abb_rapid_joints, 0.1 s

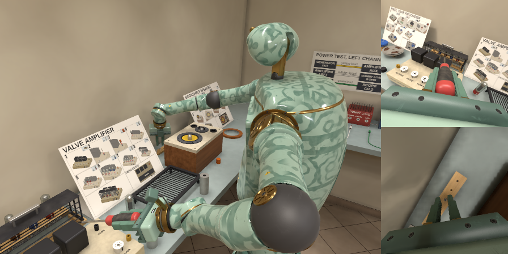R joints 72 32 -76 47 -145 88 57, 616 -377 54, 11 -20 -97, -90 -44 -1, 17. L joints 37 100 -75 139 -24 -54 -44, 418 394 230, 95 -1 -30, -1 -100 1, 29. Torso joints 359. Base. Camera 99 880 735, 24 -89 -40, -96 -26 0
T_ROB_R: MoveAbsJ [71.6,31.6,-75.6,47.5,-145.4,88.2,56.6], vmax, fine, tool0;
T_ROB_R: g_MoveTo 16.9;
T_ROB_L: MoveAbsJ [37.2,100.2,-75.0,138.7,-24.1,-54.1,-43.8], vmax, fine, tool0;
T_ROB_L: g_MoveTo 28.7;
Set_torso [358.5];
Set_base [0.0,0.0,0.0];

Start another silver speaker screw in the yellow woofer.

T_ROB_R: MoveAbsJ [71.0,29.8,-75.2,43.9,-144.8,86.7,55.9], vmax, fine, tool0;
T_ROB_L: MoveAbsJ [37.2,100.2,-75.0,138.7,-24.2,-54.1,-43.7], vmax, fine, tool0;
T_ROB_L: g_MoveTo 0.5;
